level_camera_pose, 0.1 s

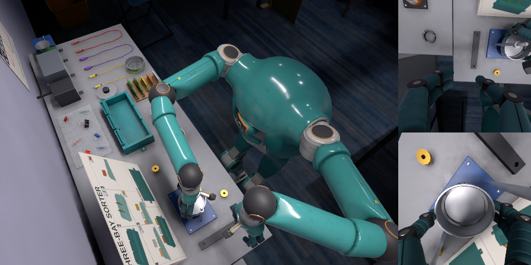R -23 932 297, 0 100 1, -29 1 -96, 94, tips 0 -57 145, 12 55 147, -12 55 147. L 132 789 171, 0 100 0, -51 0 86, 40, tips 0 29 146, 12 -28 147, -12 -28 147. Base. Camera 1007, 0 84 54, 100 0 0
R494733324500600501471501404094t500500500i500500500m500500500 L533697293500600500449500586040t500500500i500500500m500500500 B500500500

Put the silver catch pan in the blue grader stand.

R494735324500600500472500404079t500514500i500489500m500489500
